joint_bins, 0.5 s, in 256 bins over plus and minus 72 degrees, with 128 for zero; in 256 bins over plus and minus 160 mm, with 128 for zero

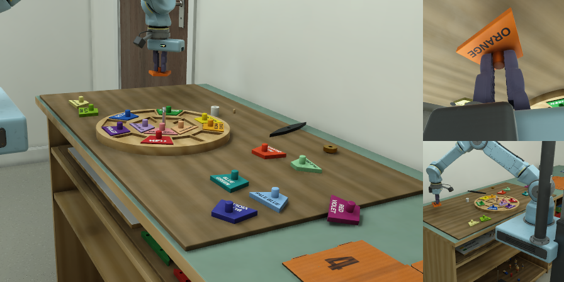R joints -15 53 12 78 -28 59 -27, 635 229 855, 1 0 -100, 67 -74 0, 11. Torso joints 494. Base. Camera -7 -1178 1126, 49 82 -31, 86 -50 4

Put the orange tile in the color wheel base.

140 116 117 153 146 110 163 0 128 128 128 128
